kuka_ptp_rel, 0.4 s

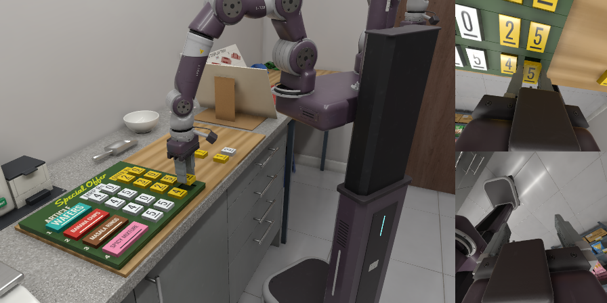R joints 82 -3 3 134 0 45 -82, 95 -431 1223, 0 0 -100, 0 -100 0, 94. L joints 82 21 58 78 1 23 -51, 109 541 979, 0 -1 -100, 52 -86 1, 33. Torso joints 872. Base. Camera -715 901 1493, 76 -47 -44, -53 -85 -2

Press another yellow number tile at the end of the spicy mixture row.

R: PTP_REL {A1 -0.02, A2 0.70, A3 0.39, A4 0.56, A5 0.00, A6 -1.66, A7 0.01}
L: PTP_REL {A1 0.03, A2 3.14, A3 0.66, A4 -1.95, A5 0.04, A6 -1.86, A7 -0.07}
L: GRIP(0.0)
SET_torso({t1 6.8})
